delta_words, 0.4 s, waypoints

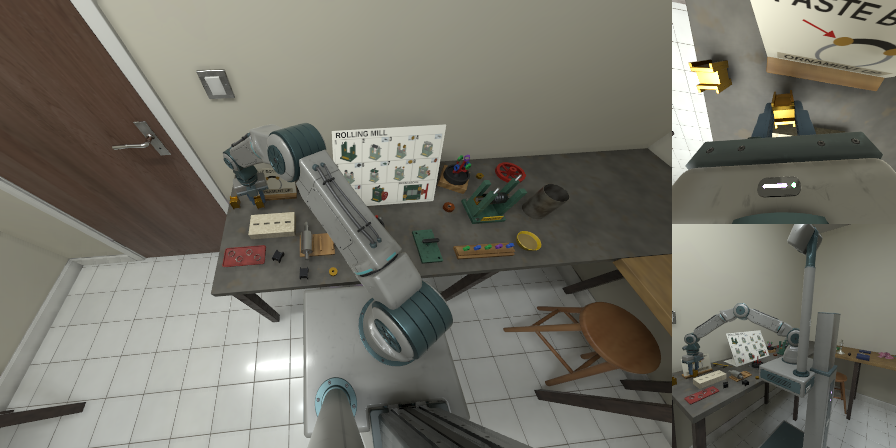R -310 710 557, -1 100 1, 94 1 34, 28. Base. Camera 1565, 0 85 53, 100 0 0

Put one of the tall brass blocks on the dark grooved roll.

R right 107 up 28 near 2 tipnear 1 cw 24 close 28 B500500500
